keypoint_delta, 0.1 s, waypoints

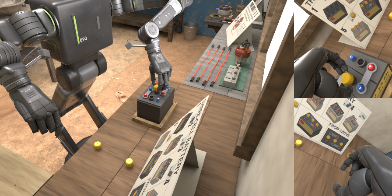R -259 433 423, 0 100 0, 81 0 -58, 20, tips 15 22 124, 15 72 126, 6 44 74, -10 41 66, -21 39 59. L 52 513 766, -1 100 1, -53 -1 85, 32, tips 15 -23 124, 24 -70 125, 7 -70 125, -10 -40 66, -21 -39 59. Base. Camera 671, 1 61 80, 100 -2 0

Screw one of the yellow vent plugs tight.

R500501499503499496496499502t500500500i500499500m500500500r500500499l500500500 L499500499485501493516501509t500500500m500500500l499500500 B500500500
